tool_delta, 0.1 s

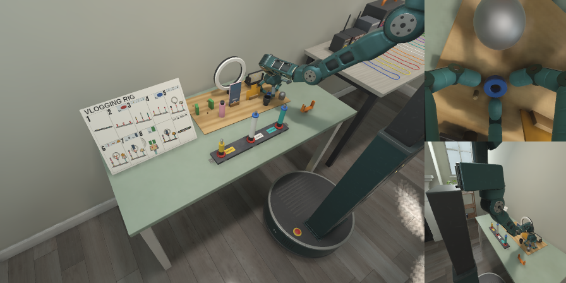R 339 839 1095, 1 100 0, -86 1 -51, 41, tips 0 -29 136, 25 14 136, -25 14 136. Base. Camera 846, 0 76 65, 100 0 0

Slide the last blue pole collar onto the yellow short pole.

R500500500500500500495t500504500i497499500m503498500 B500500500
